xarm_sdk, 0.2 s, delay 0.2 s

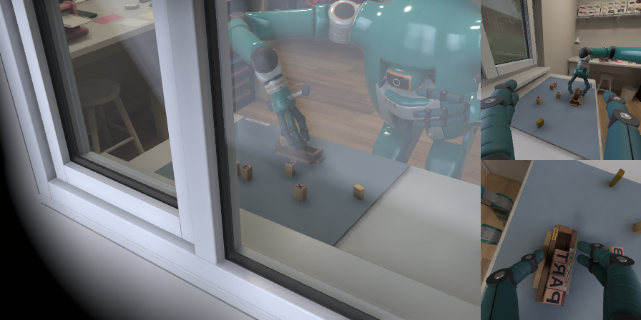R 484 -141 816, 2 52 -86, 95 26 18, 50, tips 0 -34 146, 12 32 147, -12 33 147. L 481 168 989, 33 -94 -7, -95 -32 -2, 126, tips 0 75 145, 12 -74 147, -12 -74 147. Camera 1596 551 1521, -67 -55 -50, -61 79 -5
right.set_servo_cartesian([483.9, -141.0, 815.8, 168.4, -29.1, 110.7])
right.set_gripper_position(335)
right.move_thumb(0.0, -34.1, 145.7)
right.move_index(11.5, 32.5, 146.6)
right.move_middle(-11.5, 32.9, 147.2)
left.set_servo_cartesian([480.8, 167.5, 989.1, -163.6, -85.8, -87.3])
left.set_gripper_position(850)
left.move_thumb(0.0, 75.2, 145.4)
left.move_index(11.5, -74.1, 146.5)
left.move_middle(-11.5, -74.1, 146.5)

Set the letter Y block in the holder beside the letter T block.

right.set_servo_cartesian([500.8, -149.4, 844.9, 168.4, -29.1, 108.7])
right.move_thumb(0.0, -34.3, 145.7)
right.move_index(11.5, 33.2, 146.5)
right.move_middle(-11.5, 33.1, 147.1)
